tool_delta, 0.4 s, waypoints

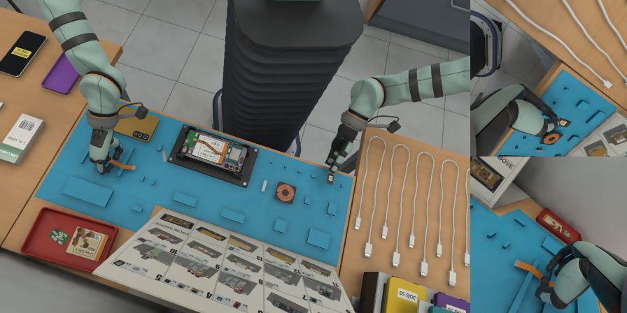R -242 712 252, 10 99 -8, -42 -4 -91, 4, tips 15 27 91, 15 51 92, 6 36 62. L 292 684 238, -45 6 -89, 5 -99 -9, 0, tips 14 -35 104, 15 -44 105, 5 -38 52. Base. Camera 724, 7 93 36, 100 -8 0

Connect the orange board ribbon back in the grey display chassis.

R500498509500501497499t500499500i500501500m500500500 L500500500t502492497i501510496m500500500 B500500500
